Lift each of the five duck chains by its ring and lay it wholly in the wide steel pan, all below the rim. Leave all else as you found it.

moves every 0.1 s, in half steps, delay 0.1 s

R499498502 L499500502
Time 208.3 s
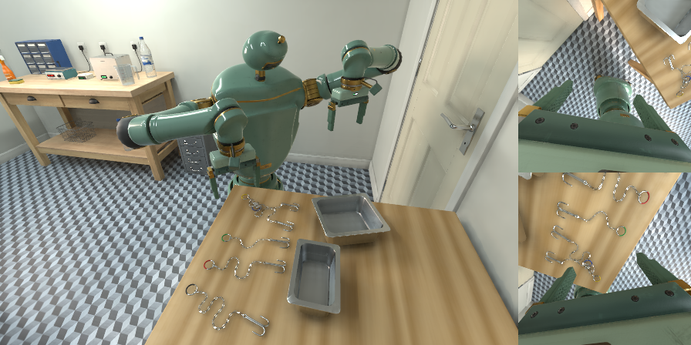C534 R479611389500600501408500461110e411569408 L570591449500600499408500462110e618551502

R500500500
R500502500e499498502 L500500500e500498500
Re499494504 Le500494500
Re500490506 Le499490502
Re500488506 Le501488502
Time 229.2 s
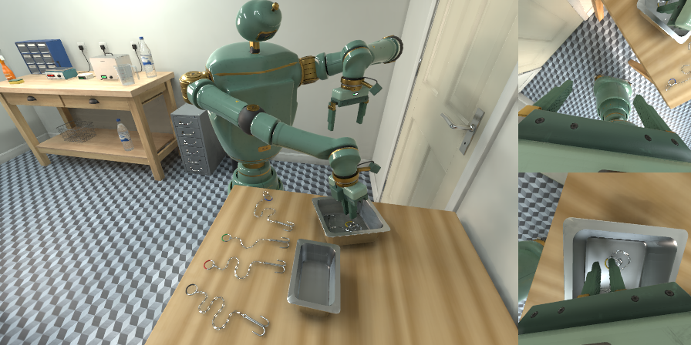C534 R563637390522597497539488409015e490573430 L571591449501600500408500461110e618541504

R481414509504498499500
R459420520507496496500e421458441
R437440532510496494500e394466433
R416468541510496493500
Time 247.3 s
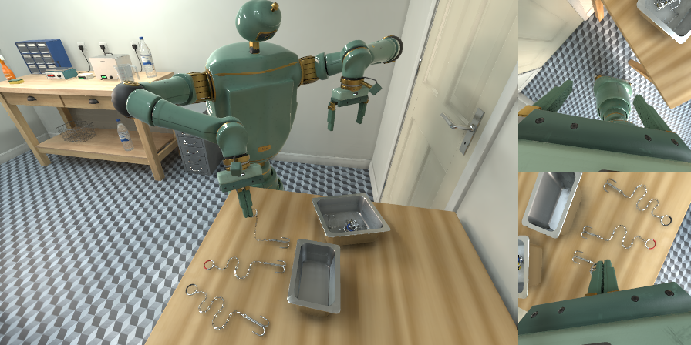C534 R491615371515591461406501465001e416546413 L571591449501600500408500461110e618541504

R560414492e552458498
R550408493501498498500
R537402496502498499500
R523398498
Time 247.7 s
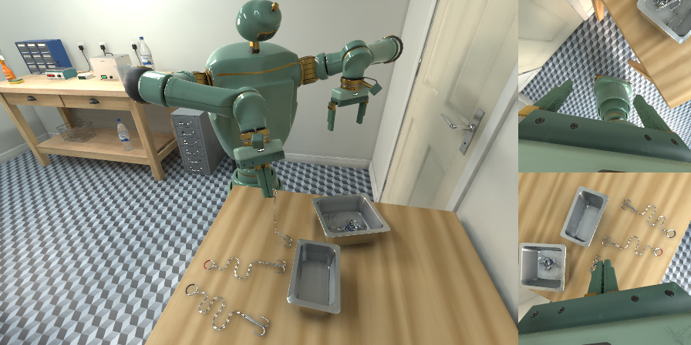C534 R503595369517591463407503464001e425537414 L571591449501600500408500461110e618541504

R513398499501498498500
R508402502501498498500
R523414508502498499500
R548432515
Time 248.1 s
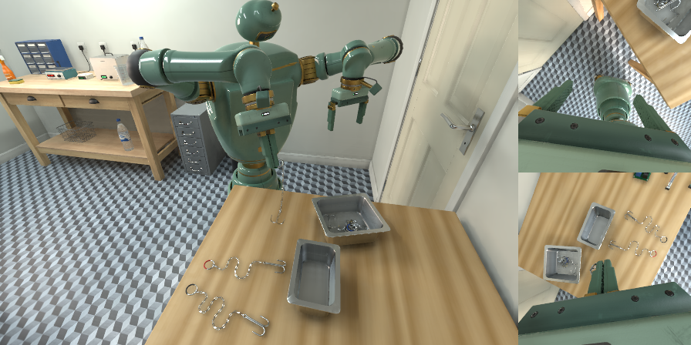C534 R506575369519592464407504462001e429529417 L570591449501600500408500461110e618541504

R569454521502500499500
R580472524502500499500
R588488527502500499500
R592496528502500499500
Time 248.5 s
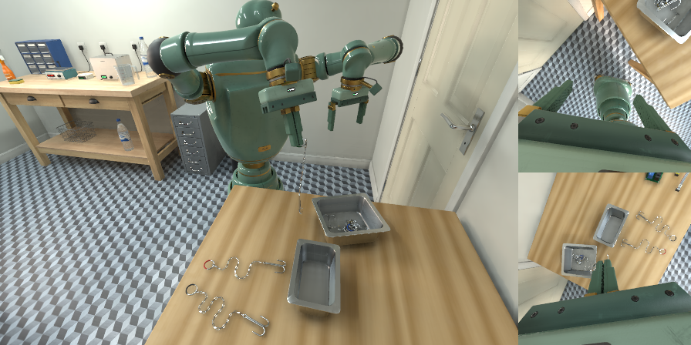C534 R524568374519592467408506462001e446525419 L571591449501600500408500461110e618541504

R590498527502500499500e586500520
R584500527e583502523
R572500524501500498500e571508522
R557500518501500496500e555510517
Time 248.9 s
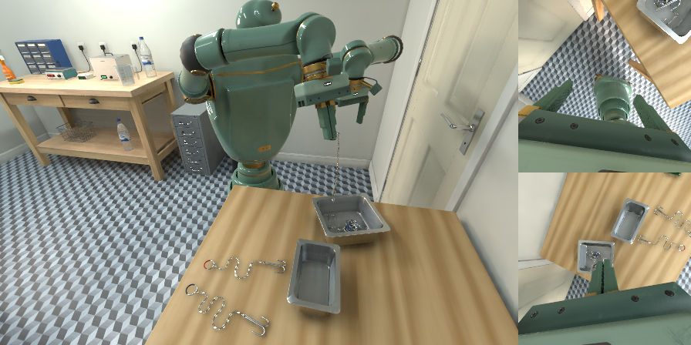C534 R542568380519593469408507463001e464526423 L571591449501600500408500461110e618541504

R531498509
R509500505501498498500
hold
R498498499500500500500
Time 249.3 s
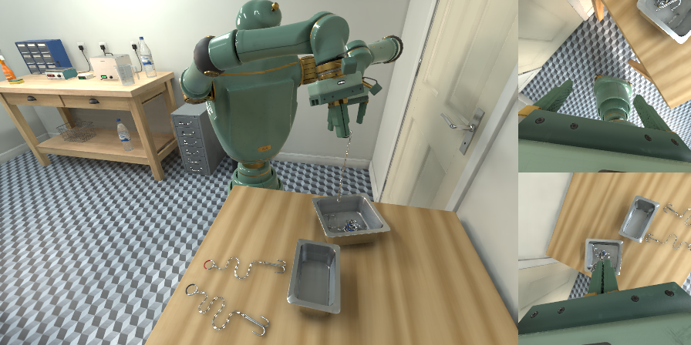C534 R546568381521593470408508462001e468527424 L571591449501600500408500461110e618541504

hold
hold
R499500502
hold
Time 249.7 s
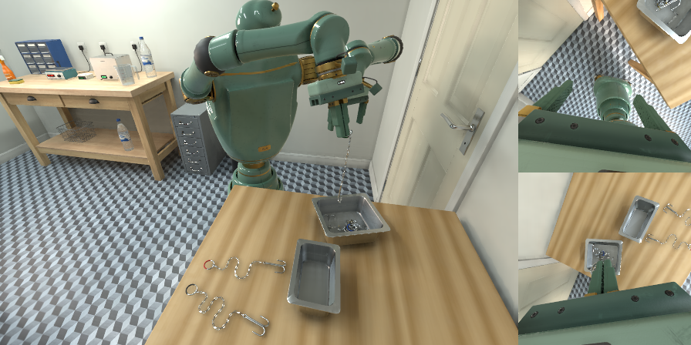C534 R546568380521593470408508462001e468527424 L571591449501600500408500461110e618541504

hold
hold
hold
hold
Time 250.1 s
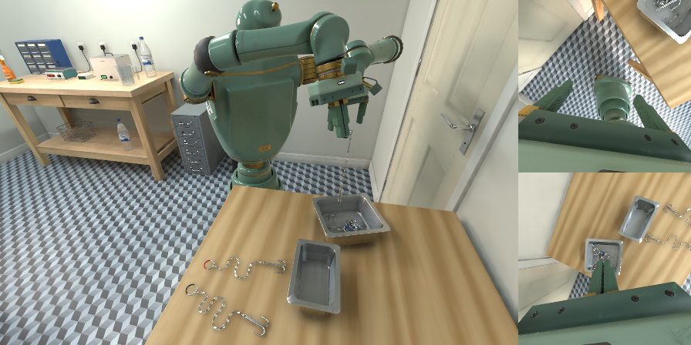C534 R546568380521593470408508462001e468527424 L571591449501600500408500461110e618541504

hold
hold
hold
hold
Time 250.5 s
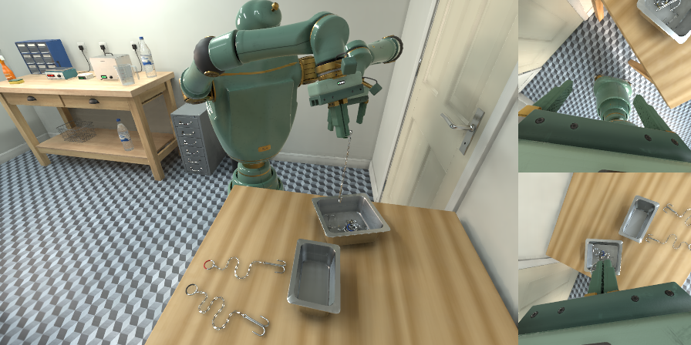C534 R546568380521593470408508462001e468527424 L571591449501600500408500461110e618541504

hold
hold
hold
R500516500
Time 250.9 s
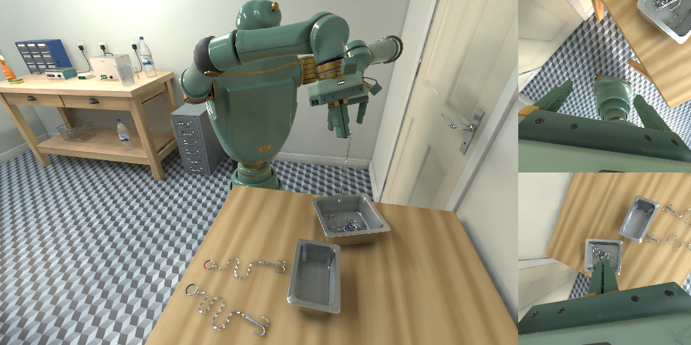C534 R546568380521593470408508462001e468527424 L571591449501600500408500461110e618541504

R501538498502500501500
R501554496
R503562497502500501500
R501566498
